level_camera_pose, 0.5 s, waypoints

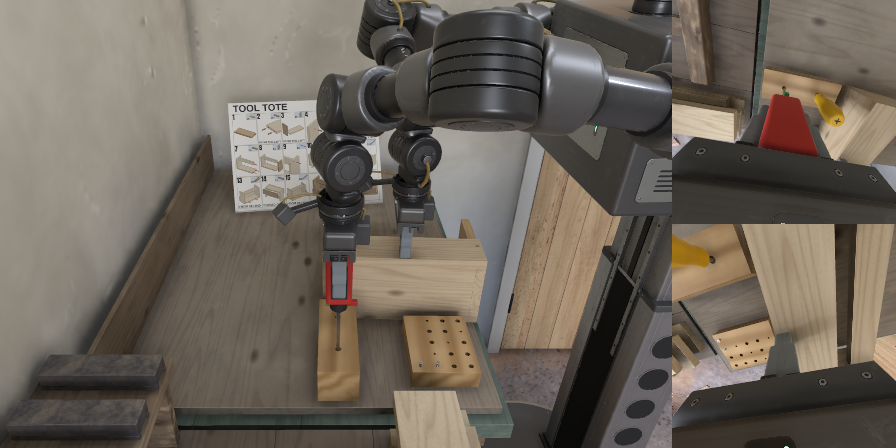R 137 559 848, 0 100 0, 5 0 100, 0. L 10 504 678, 0 100 1, 2 -1 100, 42. Base. Camera 741, 0 51 86, 100 -1 0
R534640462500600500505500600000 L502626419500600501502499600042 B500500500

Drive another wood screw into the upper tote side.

R534639462499600500505500600000 L504621419500600501503499600032
